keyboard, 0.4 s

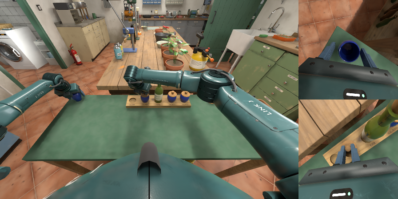R -29 404 470, 21 86 46, 91 0 -41, 17. L -501 466 501, -14 90 40, 94 -1 34, 78. Base. Head 0 45. Camera 1300, 0 71 71, 100 0 0

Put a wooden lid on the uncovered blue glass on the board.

R> z17 L> x3
